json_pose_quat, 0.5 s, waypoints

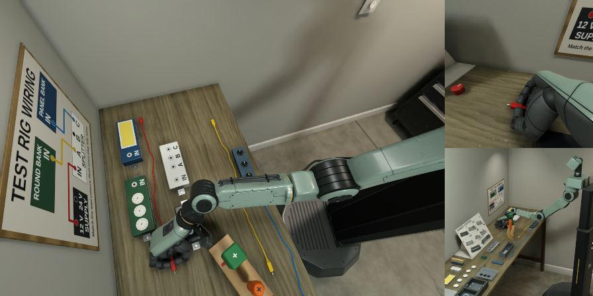R 819 171 -2, -7 50 -87, 99 14 0, 0, tips 23 40 128, 25 67 131, 8 52 86, -13 48 76. Base. Camera 704 187 738, -8 -49 -87, -100 7 5
{"arm": {"position": [0.819, 0.171, -0.002], "rotation": [0.195, -0.632, -0.730, -0.171], "gripper": 0.000, "thumb": [0.023, 0.040, 0.128], "index": [0.025, 0.067, 0.131], "middle": [0.008, 0.052, 0.086], "ring": [-0.013, 0.048, 0.076]}, "base": [0.000, 0.000, 0.000]}

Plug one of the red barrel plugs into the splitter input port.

{"arm": {"position": [0.821, 0.164, 0.035], "rotation": [0.169, -0.632, -0.742, -0.143], "thumb": [0.024, 0.052, 0.123], "index": [0.026, 0.056, 0.125], "middle": [0.008, 0.052, 0.078], "ring": [-0.013, 0.049, 0.070]}}
